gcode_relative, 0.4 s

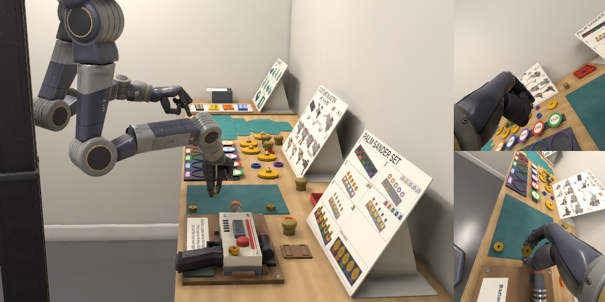R 405 -38 61, 1 0 -100, 56 83 0, 17, tips 15 30 124, 24 62 126, 7 62 125, -10 40 61, -21 40 55. L 410 276 219, 62 -16 -76, -74 20 -65, 0, tips 21 -44 80, 17 -48 125, 6 -44 74, -10 -40 66, -22 -39 59. Base. Camera -35 -1524 614, 30 92 -27, 95 -30 1

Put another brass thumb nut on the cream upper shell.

T1 G91 G1 X20.6 Y-90.7 Z30.0 A-0.1 B-0.1 C29.2 S2.9
T1 M100 (thumb) -0.1 -5.2 1.5
T1 M100 (index) 0.2 2.4 0.7
T1 M100 (middle) -0.2 3.8 1.0
T1 M100 (ring) -0.4 1.4 -0.6
T1 M100 (little) -0.6 0.9 -0.2
T2 G91 G1 X0.5 Y-0.7 Z0.0
